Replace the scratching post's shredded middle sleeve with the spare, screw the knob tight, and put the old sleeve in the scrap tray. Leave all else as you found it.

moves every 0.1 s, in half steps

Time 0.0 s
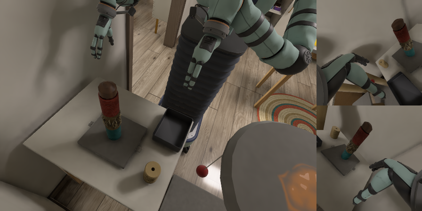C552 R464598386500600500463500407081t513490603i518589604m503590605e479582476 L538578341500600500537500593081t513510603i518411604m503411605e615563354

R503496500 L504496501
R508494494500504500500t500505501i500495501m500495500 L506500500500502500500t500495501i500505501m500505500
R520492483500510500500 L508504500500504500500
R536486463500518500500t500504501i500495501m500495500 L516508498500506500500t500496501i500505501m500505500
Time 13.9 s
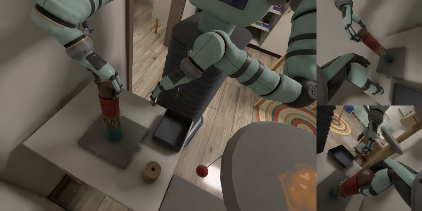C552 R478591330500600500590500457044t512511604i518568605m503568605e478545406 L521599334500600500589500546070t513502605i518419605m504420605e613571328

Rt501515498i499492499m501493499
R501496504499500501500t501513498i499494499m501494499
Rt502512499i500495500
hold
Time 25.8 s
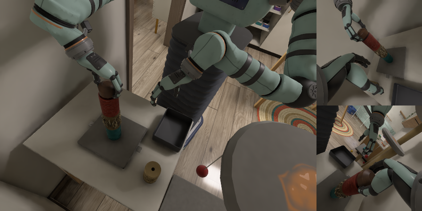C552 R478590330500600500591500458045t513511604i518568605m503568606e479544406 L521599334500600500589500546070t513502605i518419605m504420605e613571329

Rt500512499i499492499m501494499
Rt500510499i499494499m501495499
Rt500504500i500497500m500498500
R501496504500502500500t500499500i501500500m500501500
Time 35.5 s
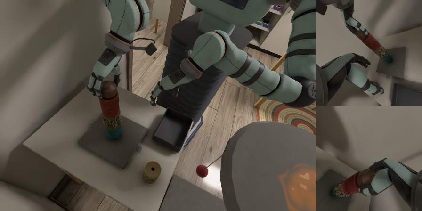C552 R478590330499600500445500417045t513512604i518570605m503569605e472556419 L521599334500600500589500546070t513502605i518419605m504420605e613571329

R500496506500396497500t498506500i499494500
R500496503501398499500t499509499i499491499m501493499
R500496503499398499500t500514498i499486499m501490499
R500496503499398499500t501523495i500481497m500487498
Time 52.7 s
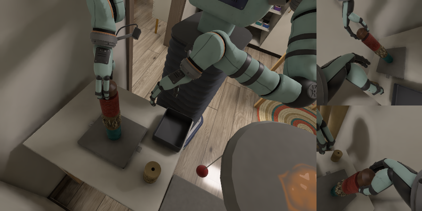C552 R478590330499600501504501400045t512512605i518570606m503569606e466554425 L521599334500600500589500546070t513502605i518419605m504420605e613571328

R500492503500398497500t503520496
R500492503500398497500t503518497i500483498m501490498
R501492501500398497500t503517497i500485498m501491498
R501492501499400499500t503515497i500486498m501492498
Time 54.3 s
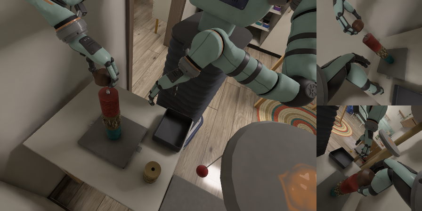C552 R475580331500600500589500455044t514510604i517568606m503567605e475540408 L519598333500600500587500549070t513502605i518419605m504420605e610571329

R440476525500518500500 L429466495500474500500
R433480527500522500500 L414458497500468500500
R431480528500524500500t500515498 L408454497497464500500
R434480528499524501500 L408454494497464500500
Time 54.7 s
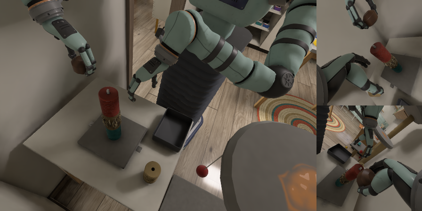C552 R460575336500600500581500441044t514510604i517568606m503567605e469538413 L501590332501600501574499568070t513502605i518419605m504420605e589566332

R438482526499522501500 L409456493499466501500
R452484521500516500500 L418470493497472503500
R471488513500512500500 L431490494497482503500
R487492507 L450516497499490501500
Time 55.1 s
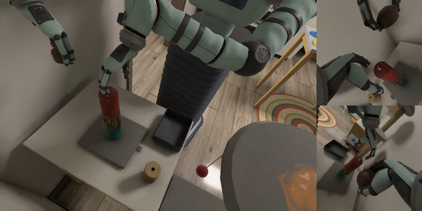C552 R449573340500600500573500431044t513511604i517568606m503567605e466536417 L482585330501600500558499581070t513502605i518419605m504420605e569556340

R499494504 L470536496
L489548497
L500552500
L504544499
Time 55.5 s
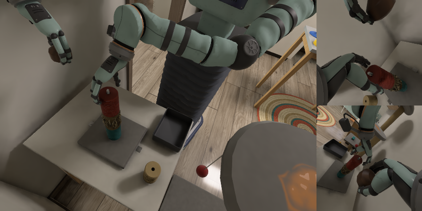C552 R448573340500600500572500431044t513511604i517568606m503567605e466536417 L478595330501600500557499582070t513502605i518419605m504420605e566557344

L503530500500500503500
R504496501 L504514501
L504502501
hold
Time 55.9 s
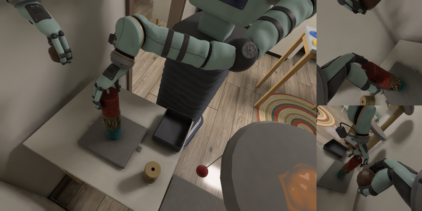C552 R448573340500600500572500431044t513511604i517568606m503567605e466536417 L478600330500600500557500582070t513502605i518419605m504420605e567559345

hold
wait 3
R508496500 L506496500
hold
hold
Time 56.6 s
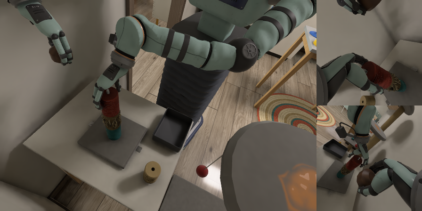C552 R448573340500600500572500431044t513511604i517568606m503567605e466536417 L478600330500600500557500582070t513502605i518419605m504420605e567559345

hold
Rt499514498m501496499 L504498499t500494500i500506500m500506500
L504500499500498500500t500489500i500511500m500511500
L506500500t500491500i500507500m500507500
L504500501500502500500t500491500i500505500
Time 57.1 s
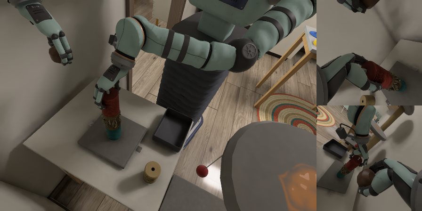C552 R448573340500600500572500431045t512511604i518568606m503567605e466536417 L478600329500600500556500583054t513494605i518427605m504428606e567559345

Rt502515498m501495499 L504498501t501479498i500513499m500505499
L504494501t502466493i499523497m500511498
L504484501t502464491i499525496m500512497
L503468500t503463489i499528494m500515497
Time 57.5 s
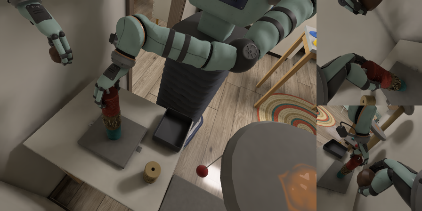C552 R448573340500600500572500431045t512511604i518568606m504567605e466536417 L478599329500600500557500582050t513491605i518428605m503429605e567559345

L503444500t503464490i499527495e494476489
L504422501t503468492i500524496m501513498e491468486
L504412501t502474495i500519498m501509499e490466490
L504412501t501482497i500514499m501507499e487464493
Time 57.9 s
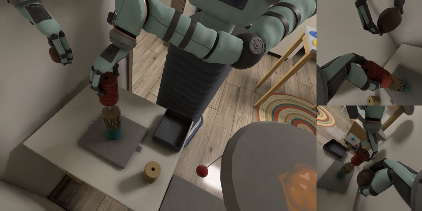C552 R448573340500600500572500431045t512511604i518568606m504567605e466536417 L478585329500600500557500582050t513491605i518428605m503429605e566554342

L504420501t501487498i499511499m500505499
L506430503t501490499i499508500m500504500
L520448505t501492500i499507500m500503500
L540466511500502500500t501489500i499508500m500504500e522498474
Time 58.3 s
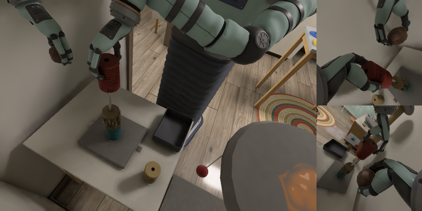C552 R448573340500600500572500431045t512511604i518568606m504567605e466536417 L481570330500600500557500582052t513493605i518428605m503429605e565549340

L567484520500504500500t501483498i499512499m500506499e546512461
L587500525500504500500t501473495i500518497m500509498e557534464
L585520524501506499500t502463491i500524496m501512498e558544475
Rt503516498i499489498m500495499 L570540520501506499500t502465492
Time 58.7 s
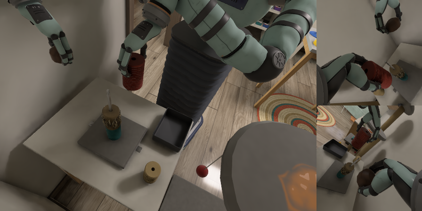C552 R449573340500600500572500431045t512511604i518568606m504567605e466536417 L496571334499600500560501580050t513492604i518429605m503430605e577555333

L543564513500506497500t502468493i499521497m501510498e544554504
L520586508500506497500t503472495i499518498m500509499e536554512
L507598504501506499500t502478497i499514499m500507499
L504600501501506499500t502484498i499511499m500505499
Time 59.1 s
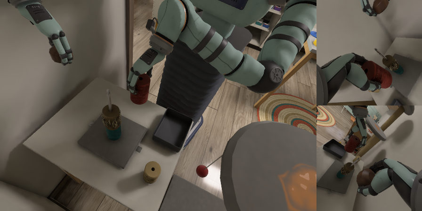C552 R448573340500600500572500431044t514510604i517568605m503567605e466536416 L501591336500600500564500577050t512492605i518429605m503430606e585566334

Rt500515498 L504600501500508500500t502488499i499508499m500504499
L504602501t501490499i499507499m500503499
L504602501501504501500t501487499i499509499m500504499
L503602503t501482498i499512499m501506499e512520514
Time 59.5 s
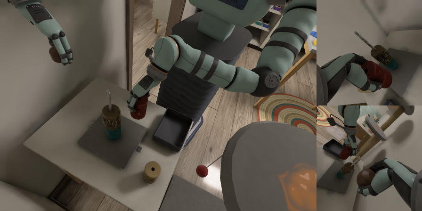C552 R449573340500600500572500431044t514510604i517568605m503567605e466536417 L501611336501600500567500574051t513493604i518428605m503429605e590573337

L501602501t501475496i499517498m501508499e504518515
L501600501t501474496e500520520
L503594503i499518498m500509499e495520523
L504584501i500517498e492516523
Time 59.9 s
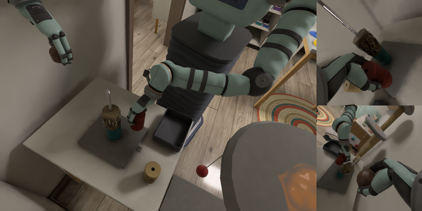C552 R448573340500600500572500431044t514510604i517568605m503567605e466536416 L501636336501600500567499574050t513492605i517429605m503430605e590578342

L504562501t501476496i500516498m500508498
L501540501
L501522501t501478497i499515499m501507499
L503510500t501480497i499513499m501506499
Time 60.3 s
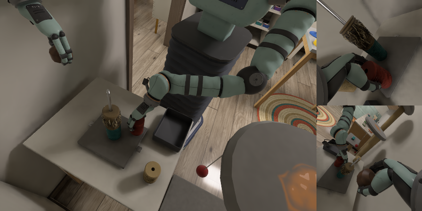C552 R448573340500600500572500431044t514510604i517568605m503567605e466536417 L501645336500600500567499574050t513493605i518429605m503430605e589580345

Lt501481498i499512499
Lt501482498
Lm500506499
L501498501t501479497i499514499
Lt501483498i499511499m500505499
Lt500494500i500504500m500502500
Rt499515498i500490499 L501496501t500501500i500499500m500499500
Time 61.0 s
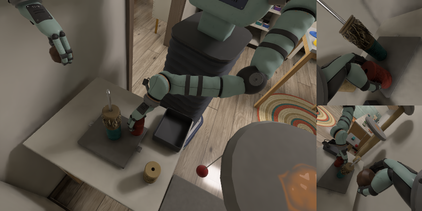C552 R449573340500600500572500431044t514510604i517568605m503567605e466536416 L501645336500600500567500574052t513494604i518429605m503430605e589580345

Lt500501500i500499500m500499500
L501492501t500502500i500498500m500498500
L503482503t500502500i500498500m501497500
L503468500t500505500i500494500m501494500
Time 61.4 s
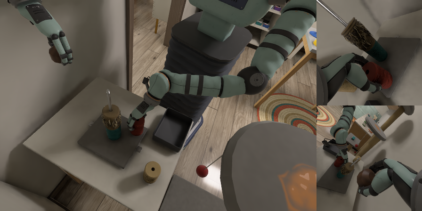C552 R448573340500600500572500431044t512511604i518568605m503567605e466536416 L501644336500600500567500574056t512496604i518426605m503427605e589580345

L503448497t500508500i500491500m500491500
L500432494501498504500i500493500e508484477
Rt502514499m500496500 L496436487509496511500t500504500e508482474
L490448476514492517500
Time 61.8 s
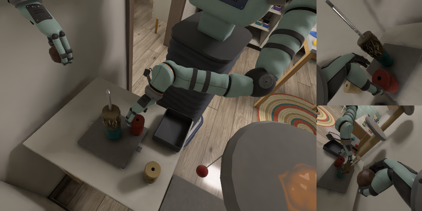C552 R449573340500600500572500431045t512510605i518568605m503567605e466536416 L500630334494600505565500576072t512503604i518418605m503419605e592577340

L485462469519488521500
L484472465522488527500
L484474462522488529500
Rt501514498i499491499 L484474462519486529500
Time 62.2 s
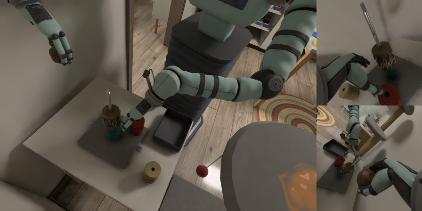C552 R449573340500600500572500431045t513510605i518568605m503567606e466536416 L496625327477596517559500581072t512503604i518418605m503418605e595576337

L480478469516488527500
Rt501513498 L474482481515490522500
L466488501510492515500
L459496516503496508500
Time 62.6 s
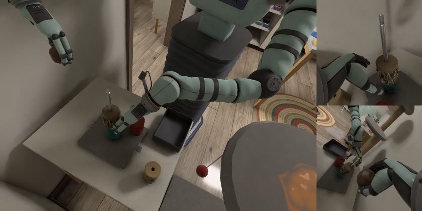C552 R449573340500600500572500431045t513510605i517568605m503567606e466536417 L489621323461588525553499585072t512503604i518418605m503418605e593576338

L457500525
L459500528
Rt501514498i500490499 L469500523500500500500e462488513
L482498516
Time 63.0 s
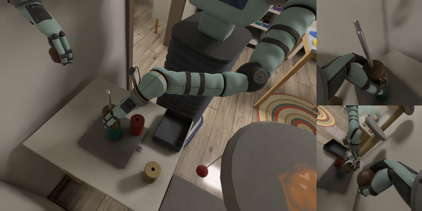C552 R448573340500600500572500431045t513510604i518568605m503567606e466536416 L480622328460588525552500585072t512503604i518418605m503418605e585574342

L493496507
hold
hold
L503498500500498500500t500497500i500503500m500503500
L501498501t500492500i500508500m500508500
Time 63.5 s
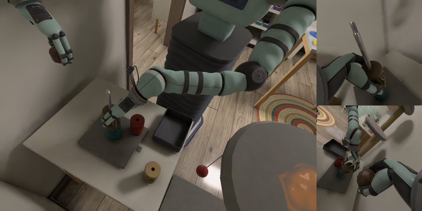C552 R449573340500600500572500431045t513510604i518568605m503567606e466536417 L479622329459588525552500586071t512503605i518419605m503419605e583574343

L503498503t500488500i500512500m500512500
L503498503500502503500t500497500i500501500m500501500
L501498501t501490500i500506500m500503500
L503496500500500500500t501478498i500514499m500506499
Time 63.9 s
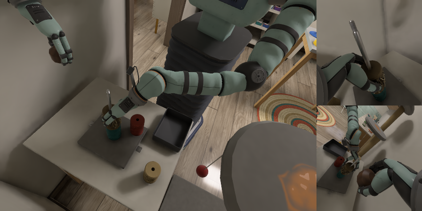C552 R448573340500600500572500431045t513510604i518568605m503567606e466536417 L478623329459587525552500585056t513495605i518426605m503425605e583574343

L503484500t503463492i499525497m500514498
L501466501t503463491i499525496m500513498
L503444503t503462489i499527495m500515497
L504422501
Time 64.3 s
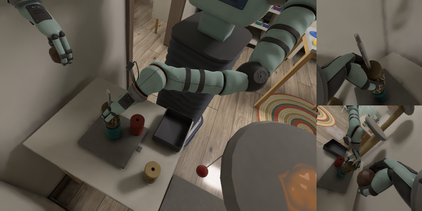C552 R448573340500600500572500431045t513510604i518568605m503567606e466536417 L478616329459588525552500585050t513491605i517428605m503428605e584573341

L504410501t503465491i500525496m501513498
L501408501t502471493i500521497m501511498e495470476
L501406501t502478496i500516498m501509499e493464476
L501406501t501484498i499512499m501507499
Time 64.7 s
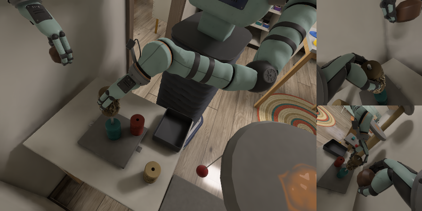C552 R449573340500600500572500431045t513510604i518568605m503567606e466536417 L479600329459588525552500585051t512491605i518428605m503428605e584568336

L503406500t501489499i499509500m500505500
L503408503t501491500i499506500m500503500
L503414503t501492500
L504424501t502485498i499510499m500505499
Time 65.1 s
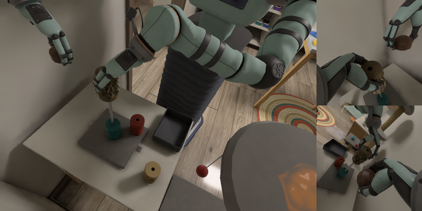C552 R448573340500600500572500431045t513510604i518568605m503567606e466536417 L479578329459588525552500585052t512493605i518428606m503428605e581561333

L514440503t503473495i499517497m501509498
L528458505500502500500t504461489i499525495m501514497
L555480509e539506480
L579498513500504500500t502464491i500524496m500513498e562520476
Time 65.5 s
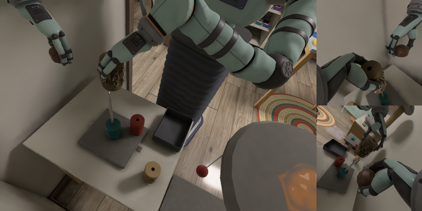C552 R448573340500600500572500431045t513510604i518568605m503567606e466536417 L485569330459588525553500585050t513492605i517429605m503429605e585559330

L588520516t502469493i500521497m500511498e575532483
Rt502513499i499491499m501496499 L587542514500504497500t501476496i500517498m500509499e578540492
L578562514499506496500t501482498i499512499m501506499
L571574513499506496500t500487499i500509500m501505500
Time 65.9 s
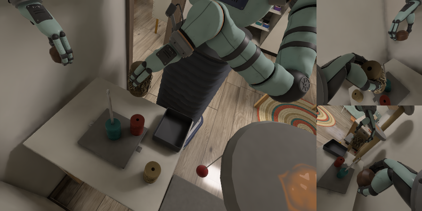C552 R449573340500600500572500431045t514510605i518568605m503567606e466536417 L503578333460588525555501583051t513492605i518429605m503429605e602568328

L568578513499506496500t500490499i500507500m501504500
Rt501515498i499490499 L567580514499506496500t500491500i500506500m500503500
Rt500516498i499489499m500496499 L565580513499506496500t501485498i499509499m500505499
L567580512499506496500t502475496i499516498m500508498
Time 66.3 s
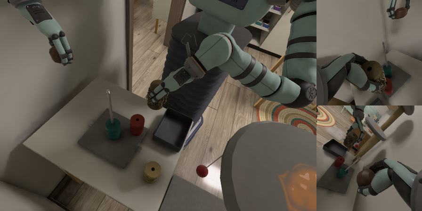C552 R449573340500600500572500431045t514510605i517568605m503567605e466536416 L517596336464590526559501581052t512493605i518429605m503429605e619576332

L567580512499504496500t503464491i499523496m500513497
L567578512499504496500t503463491i499524496
L565578513497504497500t503466492i499523496m501512498
L560576513499504499500t502470494i500520497m501510498e563506524
